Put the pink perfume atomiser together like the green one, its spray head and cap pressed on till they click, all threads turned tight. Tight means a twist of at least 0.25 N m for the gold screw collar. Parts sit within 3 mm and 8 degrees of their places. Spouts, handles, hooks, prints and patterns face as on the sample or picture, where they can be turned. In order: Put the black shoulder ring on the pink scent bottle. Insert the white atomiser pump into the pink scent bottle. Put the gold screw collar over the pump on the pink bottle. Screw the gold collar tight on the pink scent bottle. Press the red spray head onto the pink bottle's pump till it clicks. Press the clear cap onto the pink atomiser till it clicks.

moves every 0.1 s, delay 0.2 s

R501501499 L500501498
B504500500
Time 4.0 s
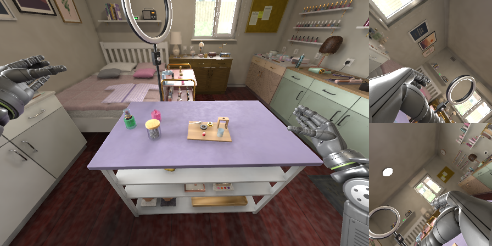C538 R580552322426484565567479571081t513490603i518589604m503590605r489590602l476588586e588625231 L419517328551483584586508449081t513510603i518411604m503411605r489410602l476412586e374582248

B515500500
B530500500
R500503504 B543500500
B551500500
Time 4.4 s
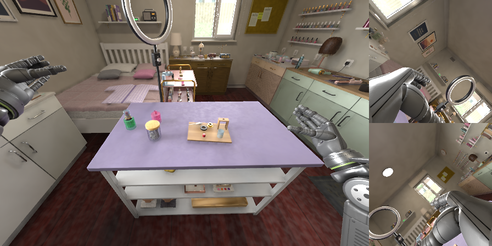C537 R580552322426483565567479571081t513490603i518589604m503590605r489590602l476588586e588626232 L419517328551482584586508449081t513510603i518411604m503411605r489410602l476412586e374582249

B553500500
B550500500
B542500500
B529500500
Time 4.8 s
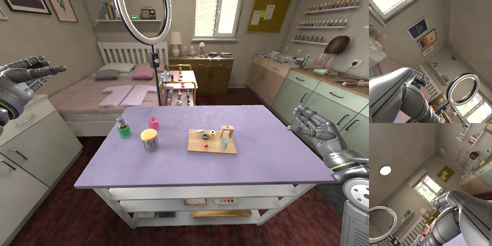C538 R580552322426484565567480571081t513490603i518589604m503590605r489590602l476588586e588625227 L419518328551483584586508449081t513510603i518411604m503411605r489410602l476412586e374582245

B514500500
hold
hold
hold
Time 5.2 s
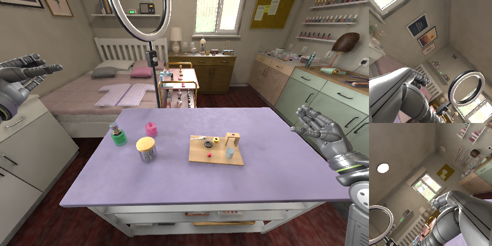C539 R580552317426485566567480571081t513490603i518589604m503590605r489590602l476588586e590624220 L419518324551484584586507449081t513510603i518411604m503411605r489410602l476412586e376581239

hold
hold
L499503504
hold
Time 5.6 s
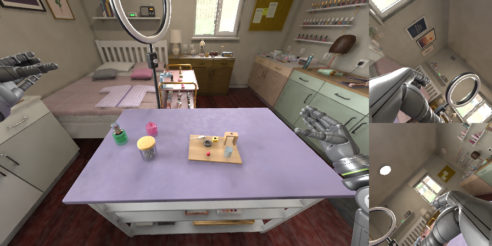C538 R580551317426484565567479571081t513490603i518589604m503590605r489590602l476588586e589624224 L420516323551483584586508449081t513510603i518411604m503411605r489410602l476412586e375581244

hold
hold
hold
hold
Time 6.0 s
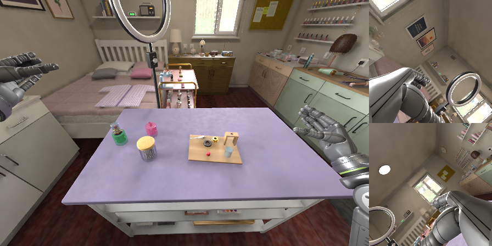C539 R580551317426484565567479571081t513490603i518589604m503590605r489590602l476588586e589624224 L420516323551483584586508449081t513510603i518411604m503411605r489410602l476412586e375581243

R500503500500499498500 L502505501500501501500
R498505501501497496500 L504511505499502501500
R494508505502494491500 L508520513498503502500
R492511509503491487500 L512528521496505503500
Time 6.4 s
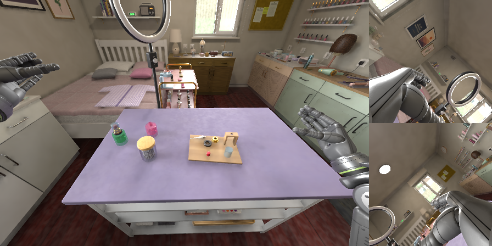C539 R580551318425485565567479571081t513490603i518589604m503590605r489590602l476588586e589624224 L420517324552483584586508449081t513510603i518411604m503411605r489410602l476412586e375581243

R489514513503489484500 L514533526496506505500
R487516515503488482500 L516537529495507505500e504505509
R486517515503487481500 L516538530495507505500e505506512
R485517515504487480500 L516538530495507505500e507506516
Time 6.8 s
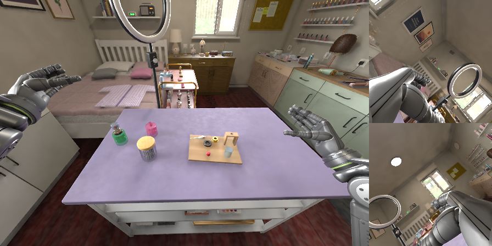C539 R575555321418495556555467577081t513490603i518589604m503590605r489590602l476588586e594621223 L424526332557488582582510444081t513510603i518411604m503411605r489410602l476412586e376584243

R485517515504486480500 L516538530495506505500e509509519
R485516516504487480500 L516538530495506506500
R485516516503487480500 L516538530495507505500
R485516515503487480500 L517538531495507505500
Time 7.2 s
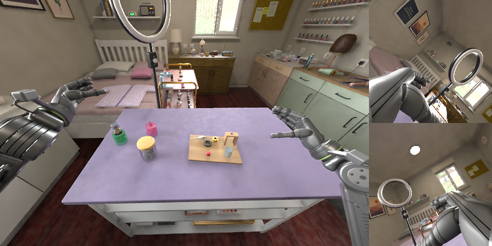C539 R569561327411513543533453582081t513490603i518589604m503590605r489590602l476588586e601617227 L430539343563496577577511437081t513510603i518411604m503411605r489410602l476412586e378586245

R484516515503486480500 L517537531496507505500
R483517515504486481500 L517537531496506505500
R483517515504487481500 L516537530496506505500
R483517515504487481500 L516537529495506505500e516507527
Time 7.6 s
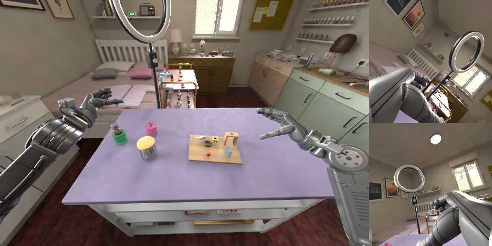C539 R564567332410533529507446584081t513490603i518589604m503590605r489590602l476588586e604612236 L435552354569504572571512431081t513510603i518411604m503411605r489410602l476412586e381590251

R483517515504487480500 L515537528495506505500e515504526
R483518515504487480500 L514537527496506505500e515504525
R483518515504487480500 L512537525496505504500e516505524
R483518515503487480500 L511537523497505504500
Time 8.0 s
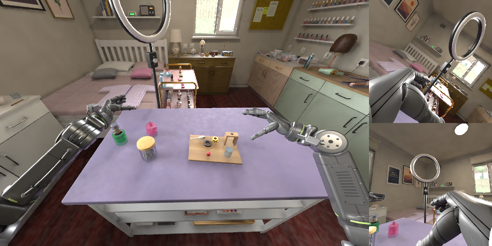C539 R557573338416552517481443580081t513490603i518589604m503590605r489590602l476588586e606608246 L441565364574512566565512425081t513510603i518411604m503411605r489410602l476412586e385593256

R483518514503487480500 L510537520497504503500
R482519514504487480500 L509537518497504503500
R481519514504487481500e488480542 L507537516
R481519515504487481500e491474540 L506536514498502502500
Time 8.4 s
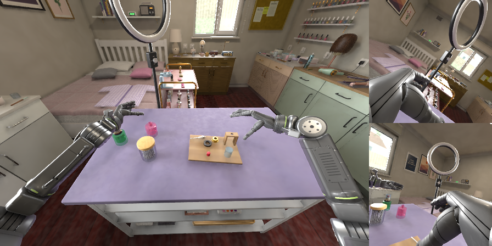C539 R551580343429570507456448573081t513490603i518589604m503590605r489590602l476588586e606602257 L444577372577518561560512421081t513510603i518411604m503411605r489410602l476412586e389595261

R482520515504487481500e493469539 L505536512498502502500
R482521514504487480500e491468538 L504534510498502502500
R482522514504487480500e487469538 L504530508
R481522514504488480500e482471539 L503523505499501501500
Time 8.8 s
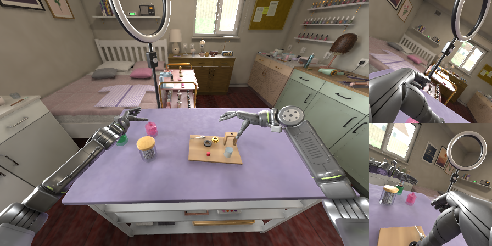C539 R545587348446584500434457562081t513490603i518589604m503590605r489590602l476588586e605595267 L446590378578521558557511419081t513510603i518411604m503411605r489410602l476412586e393599263

R481522515504488481500e478472539 L502514502
R481523514504487481500e474473539
R481524514505487481500e470476538
R481525513505487480500e467476537 L502501497
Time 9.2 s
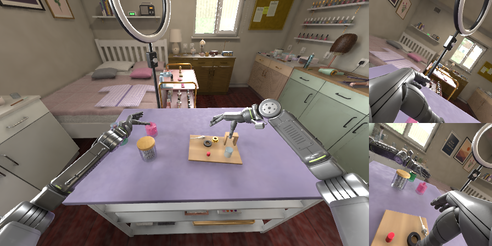C539 R539595354467594497417472549081t513490603i518589604m503590605r489590602l476588586e604585276 L446597380579523557556511418081t513510603i518411604m503411605r489410602l476412586e395600264

R482525512504488481500e464479535
R484523511504489483500e464481532
R487519508503491487500e467486526
R491514505502494491500e471491521
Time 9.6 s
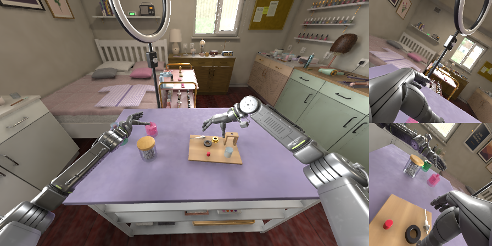C539 R533603359489599498407491535081t513490603i518589604m503590605r489590602l476588586e597577285 L446597380579523557556511418081t513510603i518411604m503411605r489410602l476412586e396601264

R496508502501497495500e476497515
hold
hold
R501501497501500500500
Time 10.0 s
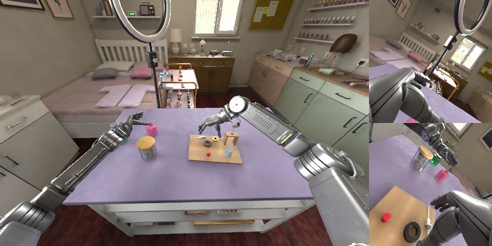C539 R530608361500600499404500528081t513490603i518589604m503590605r489590602l476588586e592573290 L446597380579523557556511418081t513510603i518411604m503411605r489410602l476412586e396601264

hold
hold
hold
Rm500499500
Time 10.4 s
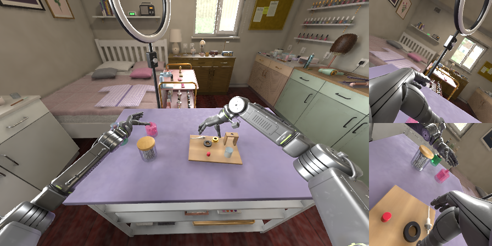C539 R530608361500600500404500527081t513490603i518589604m503590605r489590602l476588586e592574290 L446597380579523557556511418081t513510603i518411604m503411605r489410602l476412586e396601264

Ri498500500m500487500r500493501l500499501
Ri497500500m500460488r500468497l501483506
Ri496500500m501454471r501447475l505456499
Ri497500500m502465461r502455458l506448476
Rm502485469r501477462l504465460
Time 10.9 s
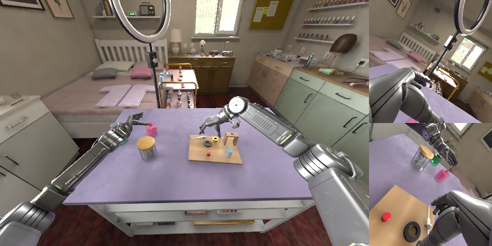C539 R530608361500600500404500528078t513490603i516589604m503572604r489578603l477583588e592574290 L446597380579523557556511418081t513510603i518411604m503411605r489410602l476412586e396601264

Rr501496479l501489469
Rr500499494l500501486
Rr500500498l500500495
R501501498t500505501i500495501r500500496 L502503498
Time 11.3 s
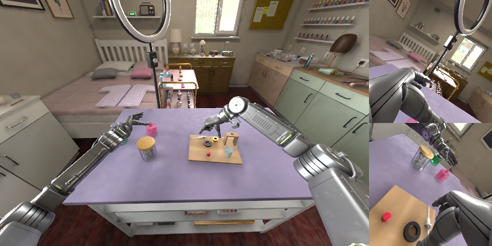C539 R530608361500600500404500528061t513489603i513589604m505537563r491534560l482533554e592574290 L446597380579523557556511418081t513510603i518411604m503411605r489410602l476412586e396601264

R500502498t500509500i499490499 L503507498500501500500
R500504499t500511495i500489495 L504513499
R500505499t500513489i500488488 L504517499
R501507499t500511490i500492492 L504519500500501500500
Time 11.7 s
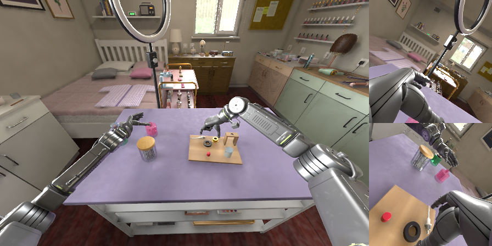C539 R530608361500600500404500528050t513496604i513580604m505537563r491533556l482532551e592574290 L446598380579523557556511418081t513510603i518411604m503411605r489410602l476412586e396601264

R501508499t500510499i500491499m500500499r500501499l501501499 L504521500500502500500
R501510499t500500498i500500498m499500500r500501500 L505521500
R501514500t500502497i500499499 L505522500500502500500
R500517500t501513496i502488496m500500498r500500499l500500499 L505521500500502500500
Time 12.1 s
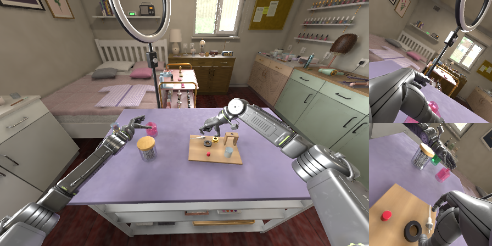C539 R530611362500600500404500528030t513510596i513569597m505537562r491534555l482533550e591575290 L447605381580523556555511417081t513510603i518411604m503411605r489410602l476412586e398603264

R500520500500500500500t500498498i500501497m501500500r500499500l500500501 L506520500500503500500
R500520500t500499499i500502500 L506519500500503500500
R501520500t500496498i499505498m500500501r500500501l500500501 L507518501500504500500
R501519499t499497498i499503498 L508516501500504500500
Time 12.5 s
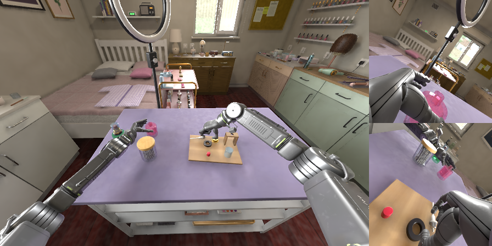C539 R530616363500600500404500527025t513514593i514565593m505537561r491534555l482533550e590577290 L448612382582522553552511415081t513510603i518411604m503411605r489410602l476412586e400604265

R501519498t500497499 L508514501500505500500
R501518498 L508512500499504500500
R501516498t500499500 L508510500499504500500
R501514497 L507507499499503500500
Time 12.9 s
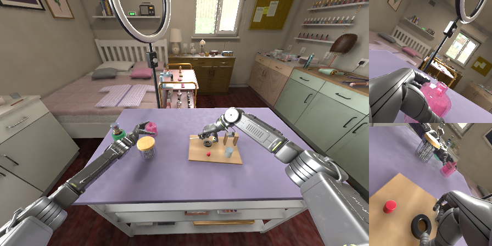C539 R530623363500600500404500527031t513509591i513569591m505537562r492534556l482533550e588580290 L450617383584522549548511413081t513510603i518411604m503411605r489410602l476412586e401603268

R501511497 L505504498500502500500
R501509497
R501507498
R501505498
